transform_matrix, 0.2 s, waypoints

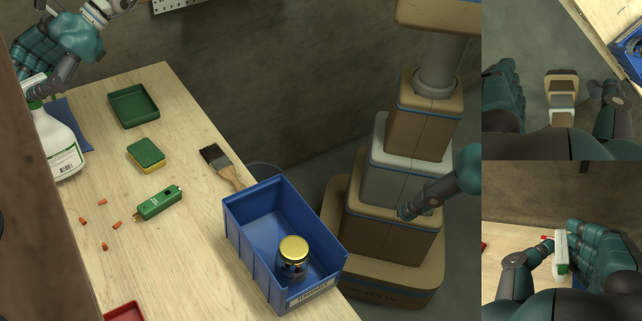R 602 -883 282, 68 -52 -52, -61 -79 0, 17, tips 0 -24 179, 43 19 183, 14 19 183, -14 19 183, -43 19 183. L 684 -10 239, 0 0 -100, 1 -100 0, 156, tips 0 97 180, 43 -93 183, 14 -93 183, -14 -93 183, -43 -93 183. Camera 1216 -249 865, -66 -19 -73, -28 96 0
right matrix: 0.415 -0.609 0.676 0.602 -0.319 -0.793 -0.518 -0.883 0.852 -0.001 -0.523 0.282; gripper: 0.017; thumb: 0.000 -0.024 0.179; index: 0.043 0.019 0.183; middle: 0.014 0.019 0.183; ring: -0.014 0.019 0.183; little: -0.043 0.019 0.183
left matrix: 1.000 0.005 0.001 0.684 0.005 -1.000 0.003 -0.010 0.001 -0.003 -1.000 0.239; gripper: 0.156; thumb: 0.000 0.097 0.180; index: 0.043 -0.093 0.183; middle: 0.014 -0.093 0.183; ring: -0.014 -0.093 0.183; little: -0.043 -0.093 0.183

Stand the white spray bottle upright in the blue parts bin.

right matrix: 0.409 -0.623 0.667 0.619 -0.325 -0.782 -0.531 -0.849 0.853 0.000 -0.522 0.324; gripper: 0.003; thumb: 0.000 -0.001 0.169; index: 0.043 0.009 0.179; middle: 0.014 0.009 0.179; ring: -0.014 0.008 0.179; little: -0.043 0.009 0.179
left matrix: 1.000 0.003 -0.002 0.683 0.003 -1.000 0.002 -0.008 -0.002 -0.002 -1.000 0.240
